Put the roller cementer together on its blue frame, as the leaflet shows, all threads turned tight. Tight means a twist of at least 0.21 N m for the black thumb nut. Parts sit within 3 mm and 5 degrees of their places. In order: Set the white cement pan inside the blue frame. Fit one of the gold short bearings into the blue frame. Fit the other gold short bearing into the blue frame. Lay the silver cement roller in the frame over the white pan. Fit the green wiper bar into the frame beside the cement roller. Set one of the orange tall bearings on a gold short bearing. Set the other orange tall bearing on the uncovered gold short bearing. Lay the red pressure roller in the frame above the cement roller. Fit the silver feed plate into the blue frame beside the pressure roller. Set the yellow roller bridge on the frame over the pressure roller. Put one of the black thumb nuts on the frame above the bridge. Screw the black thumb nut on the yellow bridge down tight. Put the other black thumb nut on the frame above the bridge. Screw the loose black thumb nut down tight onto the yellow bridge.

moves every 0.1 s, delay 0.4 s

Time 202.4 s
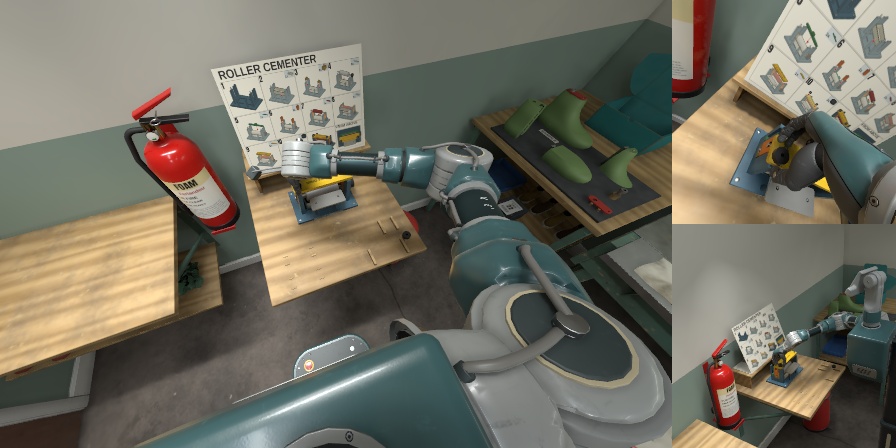C559 R467636362501600500456500590038t515520624i524573625m507573625r490540566l479539559e560580323 E481559

hold
hold
hold
R500500498t500506500i500495500m500494500
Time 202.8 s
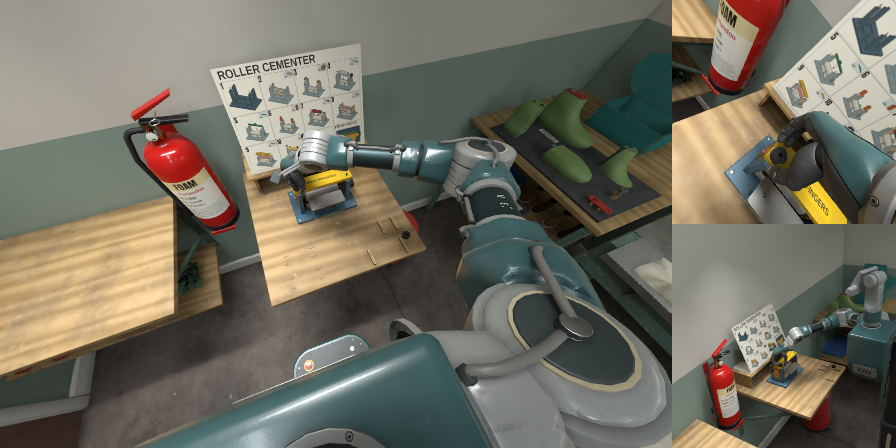C559 R467636362500600501433499574038t515520624i524573625m507573625r490540566l479539559e564578322 E481559

R500500497t500511500i500489500m500489500
Rt500512500i500489500m500488500
Rt500511500i500489500
Rt501506498i499500499m499498498r500500499
Rt502518493i498495497m499493495r500500497l500501498
